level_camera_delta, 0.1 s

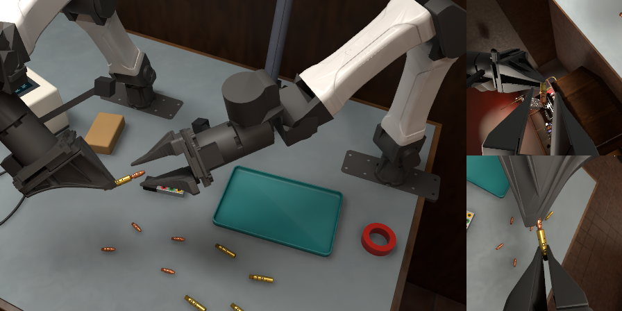R -178 526 408, 55 78 -30, 23 -49 -84, 8. L -130 527 427, -91 18 -37, 37 76 -53, 30. Camera 736, 1 75 66, 100 -1 0

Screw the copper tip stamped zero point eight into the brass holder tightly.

R500500500500500500492 L500496500546491519500
